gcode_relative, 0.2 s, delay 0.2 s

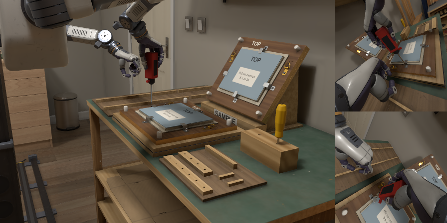R 502 154 233, 2 -8 -100, 90 43 -2, 35, tips 12 21 124, 23 71 125, 4 72 125, -11 73 122, -27 68 110. L 469 271 161, 9 -24 -97, -63 74 -24, 5, tips 17 -33 106, 18 -61 108, 6 -43 74, -9 -40 65, -22 -39 59. Base. Camera -81 -1177 493, 43 85 -30, 89 -45 0

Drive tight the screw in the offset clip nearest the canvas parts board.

T1 G91 G1 X-0.2 Y0.3 Z-0.6 A0.0 B0.0 C0.0 S20.2
T1 M100 (thumb) 1.2 0.1 0.0
T1 M100 (ring) -1.1 0.6 -0.2
T2 G91 G1 X0.0 Y0.0 Z0.0 A0.0 B0.0 C0.0 S4.7
